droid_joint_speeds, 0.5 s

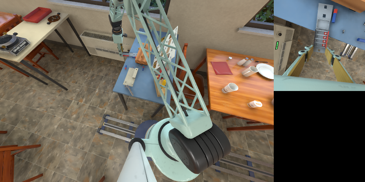R joints -28 63 73 0 44 117, 884 444 29, 1 0 -100, -100 -1 -1, 57. Torso joints 235. Base. Camera 41 214 793, 43 3 -90, 6 -100 0

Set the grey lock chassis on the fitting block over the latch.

[0.10, -0.06, 0.17, 0.00, -0.10, -0.10, 0.72, 0.000, 0.000, 0.000, 0.000]
